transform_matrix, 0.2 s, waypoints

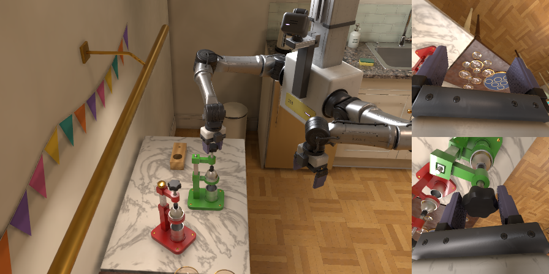R 513 -24 1095, 3 -1 -100, -100 -7 -3, 51. L 375 410 1227, 0 0 -100, 0 100 0, 94. Base. Camera 1107 1126 2057, -36 -74 -57, -90 44 0
right matrix: 0.073 -0.997 0.028 0.513 -0.997 -0.073 -0.014 -0.024 0.016 -0.027 -1.000 1.095; gripper: 0.051
left matrix: -1.000 -0.001 0.001 0.375 -0.001 1.000 0.000 0.410 -0.001 0.000 -1.000 1.227; gripper: 0.094
base: 0.000 0.000 0.000

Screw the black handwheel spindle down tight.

right matrix: 0.020 -0.999 0.027 0.514 -1.000 -0.020 -0.015 -0.025 0.016 -0.027 -1.000 1.096; gripper: 0.061
left matrix: -1.000 -0.001 0.000 0.376 -0.001 1.000 0.000 0.410 0.000 0.000 -1.000 1.227
